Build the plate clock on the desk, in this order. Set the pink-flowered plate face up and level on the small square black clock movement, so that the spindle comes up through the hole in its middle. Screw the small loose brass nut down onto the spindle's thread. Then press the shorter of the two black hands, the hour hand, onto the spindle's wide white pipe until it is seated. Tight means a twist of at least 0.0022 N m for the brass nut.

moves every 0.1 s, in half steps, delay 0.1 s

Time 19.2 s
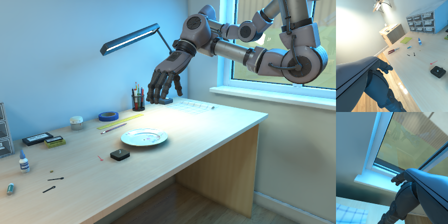C517 R575517629496600508587500549096t515488623i526605624m505606625r484606622l460602603e599495549 L500544434495600504576501565096t515512623i526395624m505394625r484394622l460398603e590519410

hold
B500502499
B499508495
B498516490
B497525484
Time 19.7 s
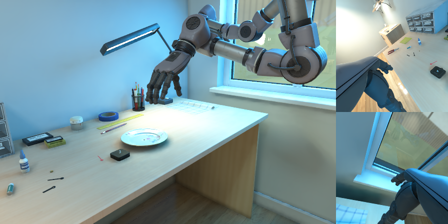C517 R575517628496600508587500548096t515488623i526605624m505606625r484606622l460602603e598495548 L499544434495600504577501564096t515512623i526395624m505394625r484394622l460398603e589519409

B497533479
B496540475
B496548470
B495553466
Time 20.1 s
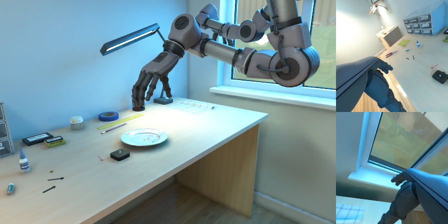C517 R577517618496600508590500543096t515488623i526605624m505606625r484606622l460602603e596495538 L489544429496600504581501559096t515512623i526395624m505394625r484394622l460398603e579519400

B495558463
B495563460
B495568457
B495570456
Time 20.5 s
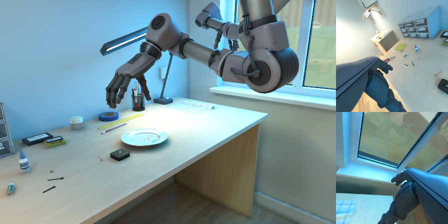C517 R580517601497600509595500532096t515488623i526605624m505606625r484606622l460602603e590495520 L471544423496600505587501550096t515512623i526395624m505394625r484394622l460398603e558519385

B494572455
B494574453
B494574453
B495572455
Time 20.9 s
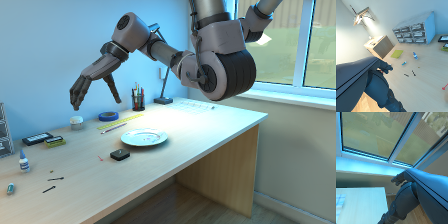C517 R580517580498600509598500519096t515488623i526605624m505606625r484606622l460602603e580495499 L448544418497600505593501538096t515512623i526395624m505394625r484394622l460398603e530519369

B495571455
B495567457
B495565459
B495559463
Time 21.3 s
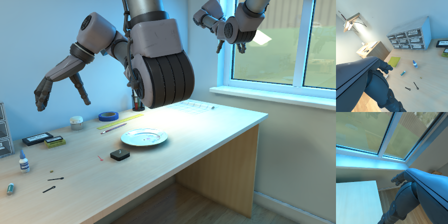C517 R578517560499600509600500507096t515488623i526605624m505606625r484606622l460602603e567495479 L426544416497600506597501525096t515512623i526395624m505394625r484394622l460398603e500519357

B495555465
B496548469
B496541474
B497534479
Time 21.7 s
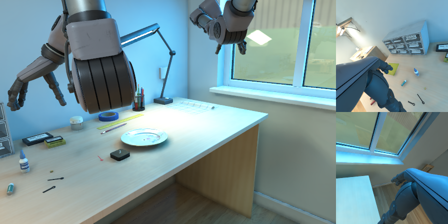C517 R575517545500600509600500497096t515488623i526605624m505606625r484606622l460602603e555495466 L410544417498600506599501516096t515512623i526395624m505394625r484394622l460398603e477519351

B497525484
B498517489
B499509494
hold
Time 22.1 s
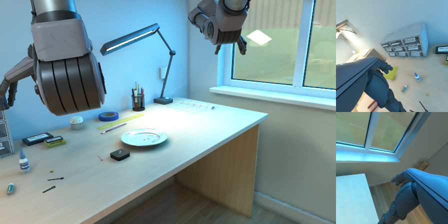C517 R573517539501600509600500492096t515488623i526605624m505606625r484606622l460602603e549495459 L403544418499600506599501512096t515512623i526395624m505394625r484394622l460398603e464519348

hold
hold
hold
hold
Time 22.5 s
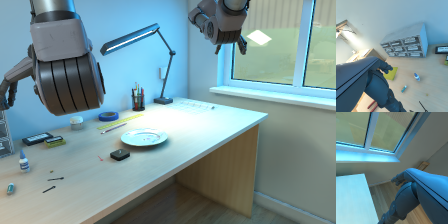C517 R573517539501600509600500492096t515488623i526605624m505606625r484606622l460602603e548495459 L403544418499600506599501511096t515512623i526395624m505394625r484394622l460398603e464519348

R491508495500498504500t500503501i500497501m500497500r500497500l501498501 L505506511500500496500t500497501i500503501m500503500r500504500l501502501
R481520490499498510500t500507501i499493501m500493500r501493500l501495503 L511512524501498490500t500494501i499507501m500507500r501507500l501505503
R466534484498496516500t500510501i499491501m500490500r501490500l502493503 L519518539502498484500t500491501i499509501m500510500r501510500l502507503
R456542480498494520500t500510500i499490500m500489500r501490500l501494503 L524524547502498480500t500489500i499510500m500511500r501510500l501506503
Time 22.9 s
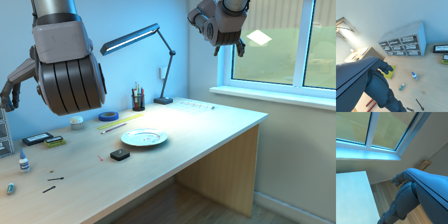C517 R570520537496600509600505493092t515493624i525600626m505601625r484601622l461599605e548496458 L404545422503600507599496512093t515507624i525400626m505399625r484399622l461401605e464519351

R449550476497494524500t500510500i499491500m500489500r501490500l501494503 L529530556503498478500t500489500i499509500m500511500r501510500l501506503
R441560471497494526500t500510500i499490500m500489500r501490500l501494503 L532534564503498474500t500489500i499510500m500511500r501510500l501506503
R435564470497492528500t500511500i499490500m500489500r501489500l502492502 L536538571506496470500t500489500i499510500m500511500r501511500l502508502
R433564470496492530500t500511500i499490500m500489500r501489500l502491501 L536538571506496470500t500489500i499510500m500511500r501511500l502509501
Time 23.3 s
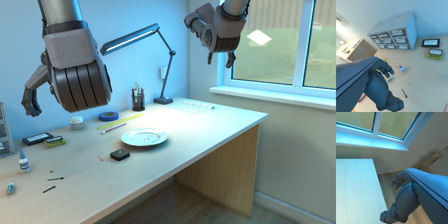C517 R558531532479598506598521498066t515506624i524587626m505587625r486588622l463590609e545501452 L411552434520598509597479513066t515494624i524413626m505413625r486412622l463410609e463521362

R433564468494492532500t500511500i499490500m500489500r501489500l502491500 L537538573506496470500t500489500i499510500m500511500r501511500l502509500
R435566468494492532500t500510500i499489500m500489500r501489500l502492499 L539538573504498468500t500490500i499511500m500511500r501511500l502508499
R435566468496492530500t500510500i499489500m500489500r501489500l502492499 L537538573504498468500t500491500i499511500m500511500r501511500l502508499
R433566468496492530500t500509500i499494500m500495500r500495500l502492500 L537540573506496470500t500491500i499506500m500505500r500505500l502508500
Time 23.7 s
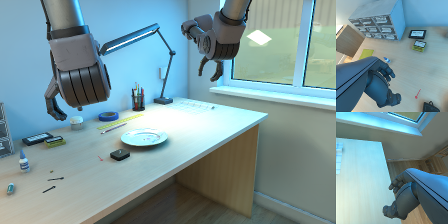C517 R543544525458591501591542502039t515519624i523574626m505573625r487574622l466578609e543507445 L420560449541590513589458515039t515481624i523426626m505427625r487427622l466422609e460522373

R435566468496492530500t500504500i499494500m500495500r500495500 L538540571506496470500t500497500i499506500m500505500r500505500
R435566470496492530500t500503500m500497500r500497500l501495500 L537540573506496470500t500497500m500503500r500503500l501505500
R433566470496492530500i500497499m500499499r500497500l501495500 L535538573506496470500i500503499m500501499l501505500
R433566470496492530500t500510498i499494498m500497499 L537540573506496470500t500490498i500506498m500503499
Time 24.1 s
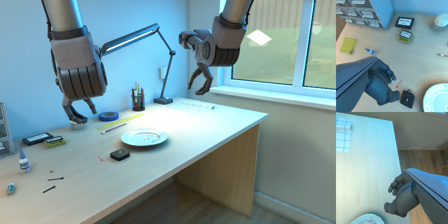C517 R529558518440580496579560506026t515525624i522567626m505567625r487567622l467570609e542511437 L429568465559579517578439516027t515475624i522434626m505433625r487433622l467430609e455521385

R435566470496492530500t500502500i500499500m500499500 L538540571504496470500t500498500i500501500m500501500
R435566468496492530500t500504499i500498500 L538540571506496470500t500496499i500502500
R437562470496492530500t500497501i500503501 L534538567505496472500t500503501i500497501
R443558473497494528500 L531536560505498476500
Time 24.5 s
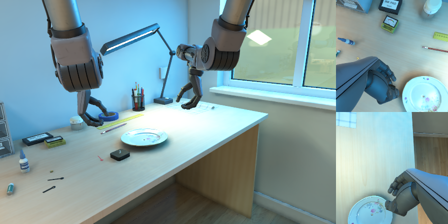C517 R514571512424565490564576508019t515530624i522564625m505566625r488566622l468567609e540513432 L438576480574564521562423515020t515470624i522436625m505434625r487433622l468433609e450519396

R452550478497494522500 L526528552504498480500
R462540483498496516500 L521522541504498484500
R473526487499498512500 L515518528501498488500
R483518490499498508500 L510512519501498492500
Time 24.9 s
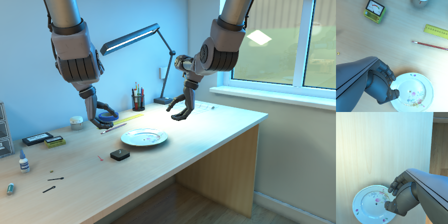C517 R504581507416552485552585509023t515528625i522566626m505566625r488566622l468567609e539514431 L443581490582552524550415514023t515472625i522434626m505434625r487433622l468433609e446515406

L505506511
R496502500
hold
hold
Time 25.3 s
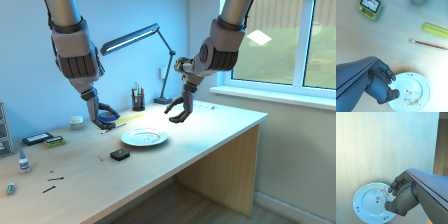C517 R502582506415550485549586509023t515528625i522566626m505566625r488566622l468567609e539513431 L444582493583550524548413514023t515472625i522434626m505434625r487433622l468433609e445513410

hold
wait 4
R500506500 L500504500
R500518500e502518500 L500518500e500518500
R502532500e502536500 L500532500e500536500
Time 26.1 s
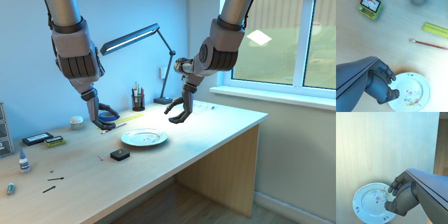C517 R502583506415550485550586509023t515528625i522566626m505566625r488566622l468567609e539513431 L444583492583550524548414514023t515472625i522434626m505434625r487433622l468433609e445513409

R502540500e502546498 L500540498e500546498
R500534500e500538500 L500534500e500538500
R500520500e500522500 L500520500e500522500
hold
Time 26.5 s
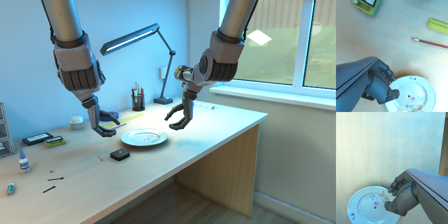C517 R502591506415550485550586509023t515528625i522566626m505566625r488566622l468567609e539521431 L444591492583550524548414514023t515472625i522434626m505434625r487433622l468433609e445521409

hold
R500520498 L502522498
R498540498 L502542498
R497550496500500502500 L506550497
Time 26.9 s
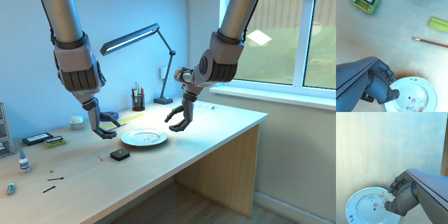C517 R502594506415550485549586509023t515528625i522566626m505566625r488566622l468567609e539522432 L445594492583550524548413514023t515472625i522434626m505434625r487433622l468433609e445522410

R493546495 L508546499500500500500
R487532494 L518532502
R477516493 L524516505
R471506492 L528506505
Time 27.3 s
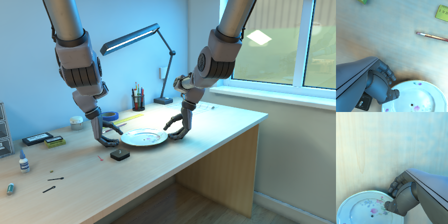C517 R500601505414549484549587509022t515528625i522566626m505564625r488566622l468567609e538520435 L447602492583550524548413514022t515472625i522434626m505436625r487433622l468433609e445520413

R471506490m500503501 L528506503m500497501
R479506491 L520504500
Rt500502500i500497500m500502501r500498500l500498500 Lt500498500i500502500m500497501r500502500l500502500
R495504493t500506500i499494500r500495500l501495500 L508504497t500494500i499506500m500498501r500505500l501505500
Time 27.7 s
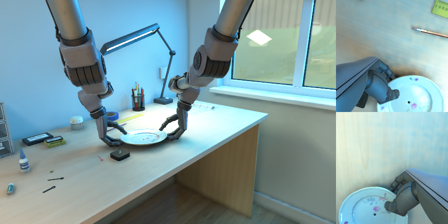C517 R496602505415551485550586509021t515528625i522566626m505563624r488566622l468566609e535519435 L451602494583551524549414514022t515472625i522434626m505437624r487433622l468434609e448519414

Rr500495500l501495500 Lr500505500l501505500
Rt500505500r500495500l501495500 L506502497t500495500i499506500r500505500l501505500
R497502494t500505500i500499500r500495500l501495500 Lt500495500i500501500r500505500l501505500
Rt500505500r501494500l501495500 Lt500495500i500500499r500505500l501505500
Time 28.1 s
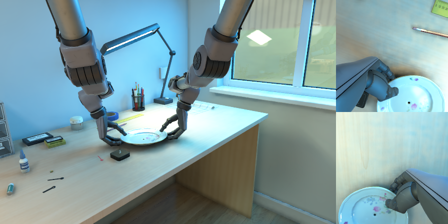C517 R496602504415551485550586509013t515534625i522562626m505562625r488561622l469560609e535519435 L451602494583551524549414514013t515466625i522439626m505437625r488439622l469440609e448519415

Rt500505500r500500499l501494500 Lt500495500r501506500l501506500
Rt500505500i500500499r500501499l501494500 Lt500495500r500500499l501506500
Rt500505500 Lt500495500r500499499
Rt500502499i500495499m500501500l499503500 Lt500497499i500502500m500500501r500501499l499497500
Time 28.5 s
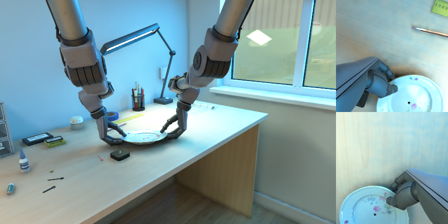C517 R496602504415550485549587509007t515540625i522563626m505563625r488560622l471553610e535519435 L451602493583551524549414514007t515460625i522438625m505437625r488442622l471447610e448519414

Rt501506497i499492499m500499500r500499500 Lt501493497i500506499m500502500r500501500
Rt501511494i499489497m500497499 Lt501488495i499509498m500503499r500502499
Rt501513494i499489496m500497499r500498499 Lt501487494i499509497m500503499r500502499
Lr500503499
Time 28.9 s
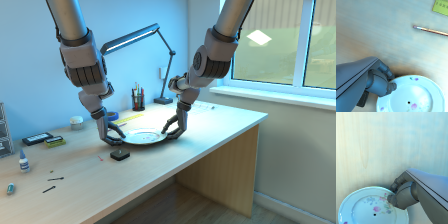C517 R496602504415550485549587509000t516545622i522559625m505561624r488560622l470557610e535519435 L451602493583550524548414514000t516455623i522440625m505439625r488441622l470443610e448519414

Rl500499500 Li499509497m500503499l500501500
Rt502510496
R500498500 L500498500
R500496500 L500496500
R500496500 L500496500
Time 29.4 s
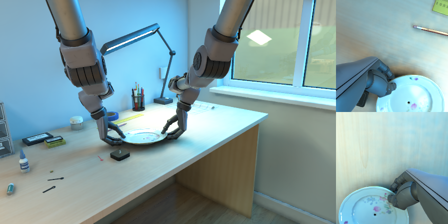C517 R496602504415550484549587509000t516546622i522559625m505560624r488559621l470556610e535519435 L451602493583550524548413514000t515454622i522441625m505440624r488442622l470444610e448519414

hold
L500498502
hold
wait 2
R500494502 L500494500
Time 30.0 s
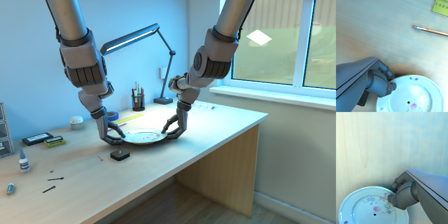C517 R496601504415550484549587509000t516546622i522559625m505560624r488559621l470556610e535519434 L451601493583550524548413514000t515454622i522441625m505440624r488442621l470444610e448519414

R500488500 L500488500
R500482500 L500482500
R500478500 L500478500
R500472500 L500474500
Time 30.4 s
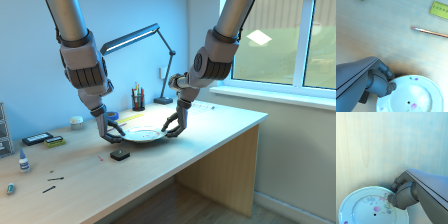C517 R496599504415550485549587509000t516546622i522559625m505560624r488559621l470556610e535520433 L451599493583550524548414514000t515454622i522441625m505440624r488442621l470444610e449520413

R500472500 L500472502
R500476500 L500476500
R500480500 L500480500
R500488500 L500488500
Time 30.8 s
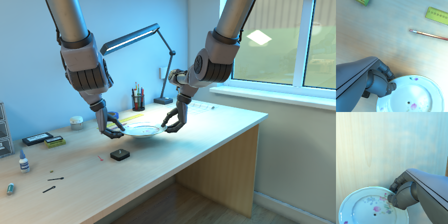C517 R496593504415550485549587509000t516546622i522559625m505560624r488559621l470556610e535521430 L451593493583550524548414514000t515454622i522441625m505440624r488442621l470444610e450521410

Lt502489496
hold
hold
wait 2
B497502500
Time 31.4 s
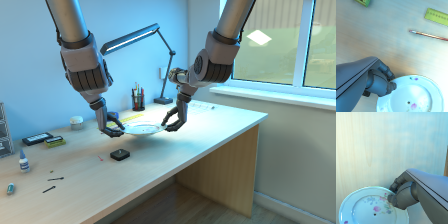C517 R496592504415550485549587509000t516546622i522559625m505560624r488559621l470556610e535522430 L451592493583550524548413514000t516454623i522441625m505440624r488442622l470444610e450522410

B489509500
B478520500
B468530500
B460537500
